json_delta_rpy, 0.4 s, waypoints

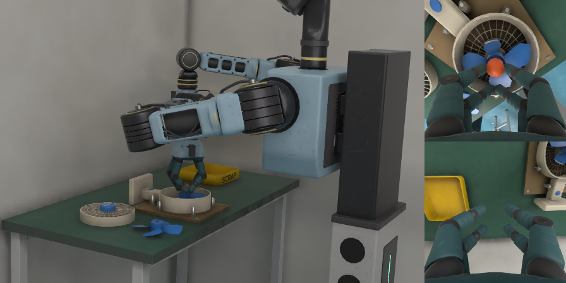R 539 -229 176, 0 0 -100, 0 100 0, 26, tips 19 -21 131, 19 21 131, -19 21 131, -19 -21 131. L 405 -32 70, -1 0 -100, -68 -73 0, 20, tips 18 18 131, 19 -18 131, -19 -7 127, -19 6 127. Base. Camera -572 1534 532, 49 -85 -18, -86 -51 4

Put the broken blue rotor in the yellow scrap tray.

{"right": {"position": {"x": 0.1, "y": -0.1, "z": -0.1}, "rotation": {"roll": -0.1, "pitch": 0.0, "yaw": 0.0}, "thumb": {"thumb_x": 0.0, "thumb_y": 0.1, "thumb_z": 0.4}, "index": {"index_x": 0.0, "index_y": -0.5, "index_z": 0.3}, "middle": {"middle_x": 0.0, "middle_y": -0.5, "middle_z": 0.3}, "ring": {"ring_x": 0.0, "ring_y": 0.5, "ring_z": 0.3}}, "left": {"position": {"x": -4.0, "y": -4.5, "z": 6.1}, "rotation": {"roll": 0.1, "pitch": -0.2, "yaw": 17.8}, "grip": 0.04, "thumb": {"thumb_x": 0.0, "thumb_y": -9.9, "thumb_z": -3.2}, "index": {"index_x": 0.0, "index_y": 16.0, "index_z": -6.0}, "middle": {"middle_x": 0.0, "middle_y": 4.0, "middle_z": -2.0}, "ring": {"ring_x": 0.0, "ring_y": -4.0, "ring_z": -2.0}}}
